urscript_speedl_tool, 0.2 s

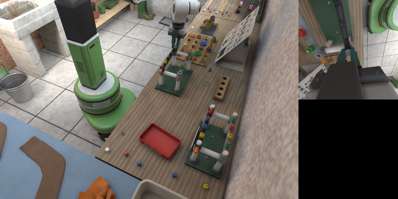R 163 665 1045, -1 100 0, -90 -1 43, 18. Base. Camera 837, 1 74 68, 100 -1 0

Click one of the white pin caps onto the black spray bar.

speedl(in_tool([0.003, -0.003, 0.023, 0.00, 0.00, 0.00]), a=5)
rq_move(255)
set_base([0.000, 0.000, 0.00])
